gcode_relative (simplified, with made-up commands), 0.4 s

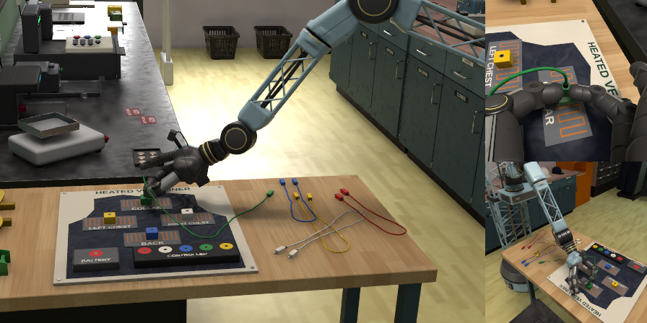R 1025 -255 915, 81 -21 -54, -25 -97 0, 5, tips 0 -16 157, 30 94 176, 0 13 160, -30 95 176. Base. Camera 1180 1562 1701, -20 -91 -36, -98 20 4

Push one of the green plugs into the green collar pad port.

G91 G1 X-0.1 Y0.3 Z11.2 A0.0 B0.0 C0.0 S2.5
M100 (thumb) 0.0 -13.7 8.1
M100 (middle) 0.0 21.7 14.0
